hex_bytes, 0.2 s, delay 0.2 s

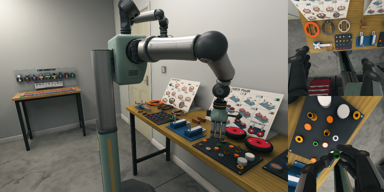R 359 398 710, -2 100 -7, -43 -7 -90, 13, tips 0 -14 143, 23 11 145, 0 17 147, -23 10 145. L 166 -34 1353, 0 100 0, 36 0 -93, 126, tips 0 76 145, 23 -74 147, 0 -74 147, -23 -74 147. Base. Camera 495, -1 24 97, 100 3 0

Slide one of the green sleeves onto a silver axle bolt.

67967479A7FC80967DFFF800800800800800800800800800800800800800800800800800800000800800800800800800800800800800800800800800800
